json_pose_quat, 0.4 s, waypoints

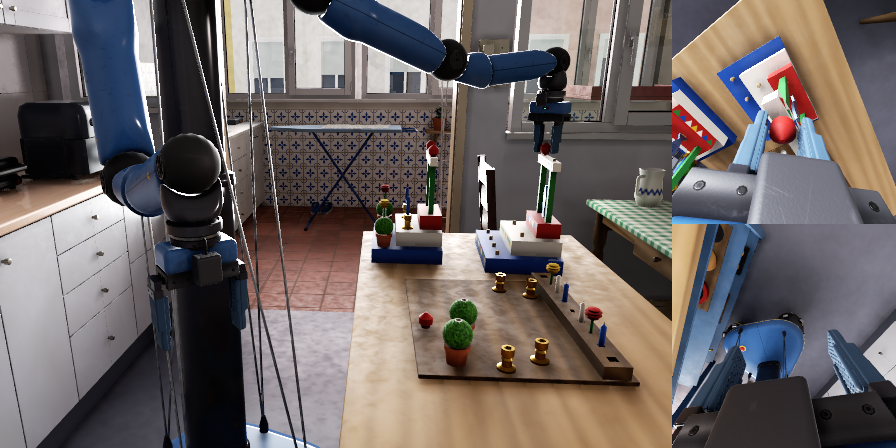R 480 -216 166, 0 0 -100, 0 -100 0, 94. L 249 845 300, 1 -1 -100, 99 15 1, 36. Base. Camera 1123 -431 495, -80 54 -27, 56 83 0
{"right": {"position": [0.480, -0.216, 0.166], "rotation": [0.000, 1.000, 0.000, 0.000], "gripper": 0.094}, "left": {"position": [0.249, 0.845, 0.300], "rotation": [0.008, 0.651, 0.759, 0.001], "gripper": 0.036}, "base": [0.000, 0.000, 0.000]}

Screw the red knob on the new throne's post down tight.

{"left": {"position": [0.249, 0.845, 0.299], "rotation": [0.009, 0.268, 0.963, -0.005]}}
